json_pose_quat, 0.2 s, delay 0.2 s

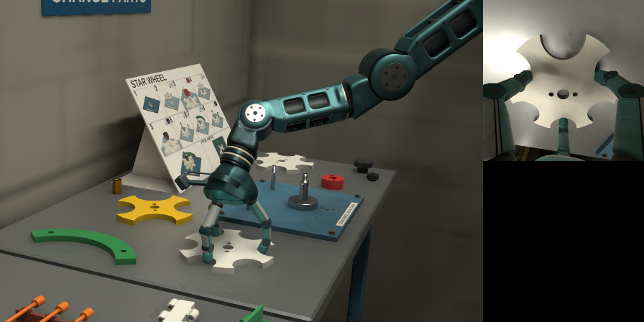R 438 419 15, 0 0 -100, 5 -100 0, 108, tips 0 -63 153, 54 31 153, -54 31 153. Base. Camera -240 1306 485, 57 -78 -26, -79 -61 5
{"arm": {"position": [0.438, 0.419, 0.015], "rotation": [0.001, -1.000, -0.027, 0.000], "gripper": 0.108, "thumb": [0.000, -0.063, 0.153], "index": [0.054, 0.031, 0.153], "middle": [-0.054, 0.031, 0.153]}, "base": [0.000, 0.000, 0.000]}

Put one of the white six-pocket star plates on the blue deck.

{"arm": {"position": [0.439, 0.416, 0.032], "rotation": [0.001, -1.000, -0.027, -0.001], "gripper": 0.093, "thumb": [0.000, -0.026, 0.147], "index": [0.005, 0.003, 0.139], "middle": [-0.006, 0.004, 0.139]}}
